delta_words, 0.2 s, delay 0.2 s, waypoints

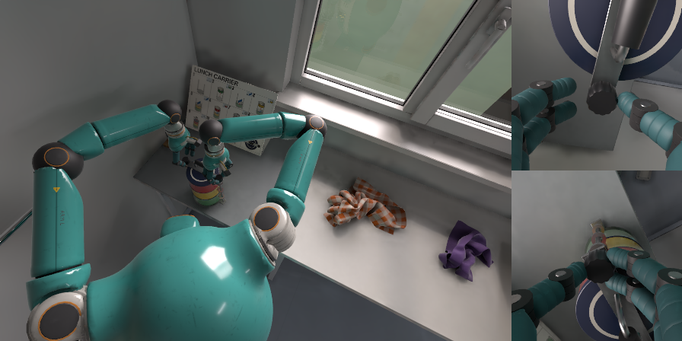R -103 789 470, 1 100 -1, -81 0 -59, 15, tips 0 -16 145, 12 17 149, -12 15 146. L -232 789 547, 2 100 0, -34 1 -94, 35, tips 0 27 145, 12 -25 146, -12 -25 146. Base. Camera 997, 3 85 53, 100 -4 0

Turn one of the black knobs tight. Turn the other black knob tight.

R left 2 up 1 tipaway 0 close 14t500520491i500487496m500490496 L right 1 away 1 tipnear 1 ccw 51 close 1t500501500i500500500m500500500 B500500501
